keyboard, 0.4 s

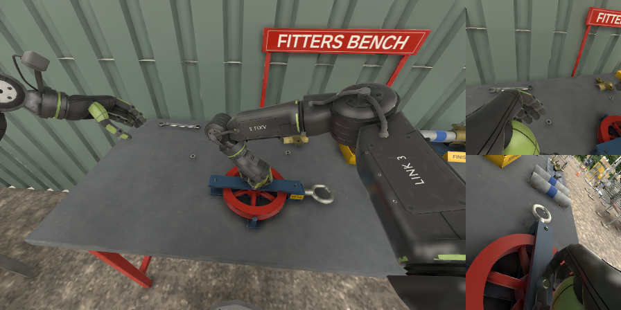R 71 440 350, 0 100 -1, 93 -1 -36, 5, tips 17 32 106, 18 60 108, 7 44 64, -9 41 57, -21 41 52. L -270 255 398, 67 74 -4, -8 1 -100, 61, tips 15 -9 125, 21 -85 126, 4 -85 125, -12 -85 122, -27 -87 109. Base. Head -7 42. Camera 495, 0 67 74, 100 0 0

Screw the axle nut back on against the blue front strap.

R> a2 w1 e46 x5 middle 0 1 -1 ring 0 1 -1
